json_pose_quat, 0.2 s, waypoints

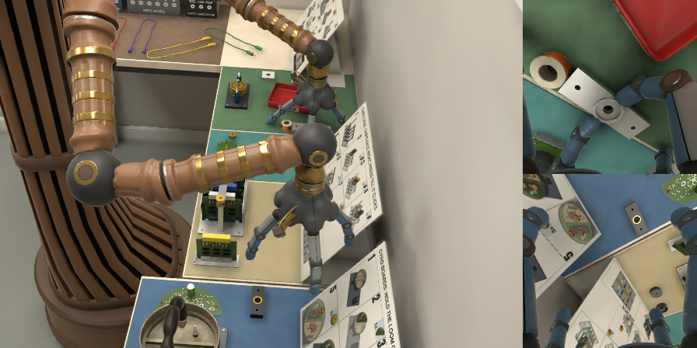R 445 -680 1013, 0 0 -100, 0 100 0, 195, tips 0 -110 179, 109 0 179, 0 109 179, -109 0 179. L 674 -32 804, 1 0 -100, 37 93 0, 34, tips 0 25 162, 138 0 164, 2 -29 161, -133 0 168. Base. Camera 143 -1465 1973, 19 72 -67, 98 -21 5
{"right": {"position": [0.445, -0.680, 1.013], "rotation": [0.000, 0.000, 1.000, -0.001], "gripper": 0.195, "thumb": [0.000, -0.110, 0.179], "index": [0.109, 0.000, 0.179], "middle": [0.000, 0.109, 0.179], "ring": [-0.109, 0.000, 0.179]}, "left": {"position": [0.674, -0.032, 0.804], "rotation": [0.007, 0.191, 0.982, -0.001], "gripper": 0.034, "thumb": [0.000, 0.025, 0.162], "index": [0.138, 0.000, 0.164], "middle": [0.002, -0.029, 0.161], "ring": [-0.133, 0.000, 0.168]}, "base": [0.000, 0.000, 0.000]}

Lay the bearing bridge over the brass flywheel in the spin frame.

{"left": {"position": [0.673, -0.032, 0.814], "rotation": [0.001, 0.191, 0.982, 0.000], "gripper": 0.019, "thumb": [0.000, 0.013, 0.153], "index": [0.131, 0.000, 0.169], "middle": [-0.001, -0.011, 0.150], "ring": [-0.129, 0.000, 0.171]}}
